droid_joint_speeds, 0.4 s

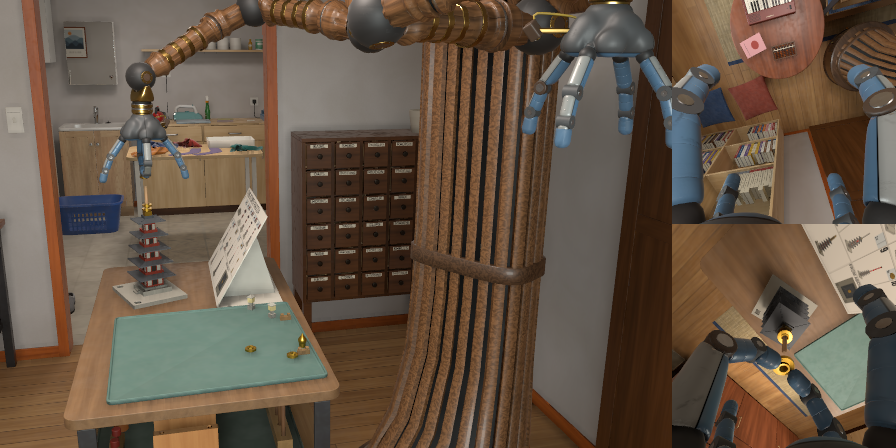R joints 90 101 -120 92 101 -59 -71, 480 -748 364, 2 -1 -100, 38 92 0, 19, tips 0 -19 162, 115 0 177, 0 20 164, -116 0 177. L joints -15 89 74 117 -96 -105 -13, 471 564 607, 0 0 -100, 0 -100 0, 195, tips 0 110 179, 110 0 179, 0 -110 179, -110 0 179. Torso joints 599. Base. Camera 1467 984 721, -69 -67 -25, -70 72 1

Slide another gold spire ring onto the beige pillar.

[0.01, -0.11, 0.00, -0.06, -0.01, 0.03, -0.06, 0.98, 0.000, 0.000, 0.000, 0.000, 0.000, 0.000, 0.000, 0.000, 0.000, 0.000, 0.000, 0.000, 0.00, 0.00, 0.00, 0.00, 0.00, 0.00, 0.00, 0.00, 0.000, 0.000, 0.000, 0.000, 0.000, 0.000, 0.000, 0.000, 0.000, 0.000, 0.000, 0.000, 0.000, 0.000, 0.000, 0.000]
